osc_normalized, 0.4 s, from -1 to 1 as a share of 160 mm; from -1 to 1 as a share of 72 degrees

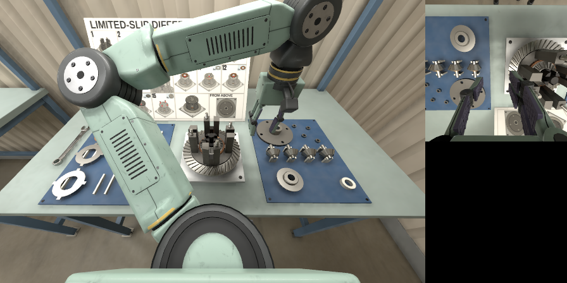R 534 -148 168, 0 1 -100, 1 100 1, 50. Base. Head 0 50. Camera 233 0 459, 64 0 -77, 0 -100 0

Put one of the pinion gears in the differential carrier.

[-0.044, -0.353, -0.387, 0.000, 0.000, 0.000, 0.16, 0.000, 0.000, 0.000, 0.000, 0.000]
